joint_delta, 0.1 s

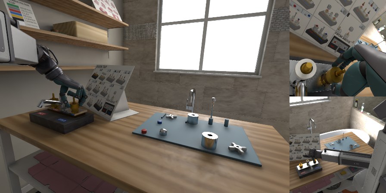R joints -51 85 133 -37 -78 83, 541 441 95, 1 0 -100, 90 -44 1, 32, tips 7 23 121, 27 69 123, 7 71 123, -9 29 65, -17 31 55. Torso joints 705. Base. Camera 201 -141 273, 83 52 -22, 54 -84 3

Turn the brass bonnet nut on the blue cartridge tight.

R500499497501510488502t501499500i500501500m500502500r501500500l500500501 B500500500
